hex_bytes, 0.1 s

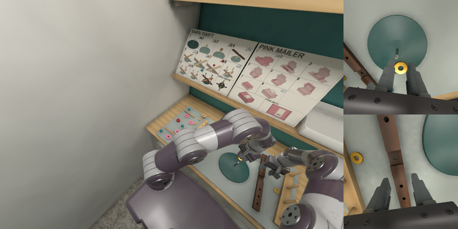R 569 748 207, 0 100 0, -82 0 58, 44. L 411 682 256, -1 100 0, -30 0 96, 27. Base. Camera 810, 0 75 66, 100 0 0

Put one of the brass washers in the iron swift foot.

8008008008008008008807FC7F97FE800800800FDB800800800
